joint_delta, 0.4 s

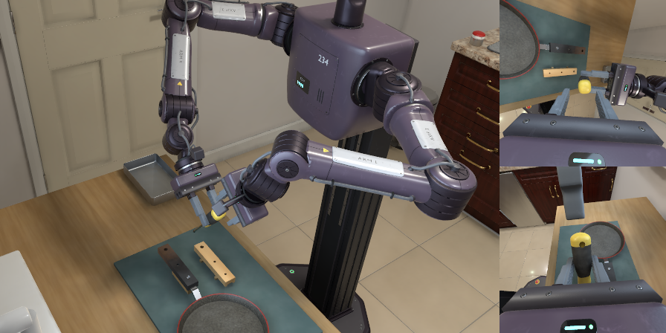R joints 101 19 -127 94 -6 23 -97, 478 119 197, -8 77 -64, 100 9 -1, 33. L joints 81 67 -76 109 -68 22 -38, 472 176 267, 6 -59 -80, 8 -80 60, 50. Torso joints 829. Base. Camera 925 927 1042, -45 -67 -60, -86 51 7

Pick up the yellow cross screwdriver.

R500500500500500500501468 L482486493500520479505500
